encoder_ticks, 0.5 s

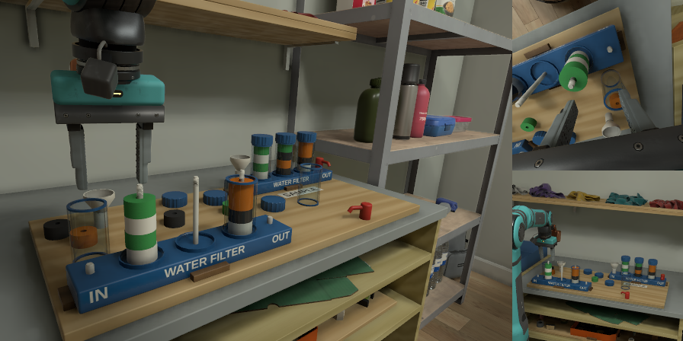R joints -6 -13 114 -4 70 19, 555 35 149, 17 -4 -98, 22 98 0, 58. Camera 144 185 267, 70 -67 -25, -68 -73 5
1985,1899,3345,2008,2839,2266,58

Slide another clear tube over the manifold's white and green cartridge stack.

1943,1903,3379,1940,2682,2345,58
